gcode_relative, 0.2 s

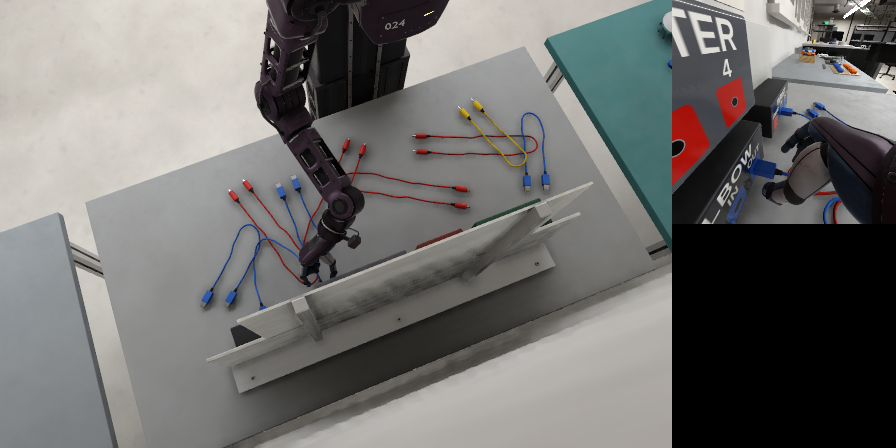R 406 -294 911, 60 -4 -80, -10 -99 -2, 28, tips 13 11 104, 13 67 106, 5 37 62, -8 34 54, -18 33 48. Base. Camera 640 -324 2058, -29 9 -95, 36 93 -2

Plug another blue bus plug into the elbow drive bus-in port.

G91 G1 X-39.3 Y-0.9 Z28.7 A0.0 B0.0 C0.0 S28.4
M100 (ring) 0.0 0.0 1.4
M100 (little) 0.9 0.0 0.8
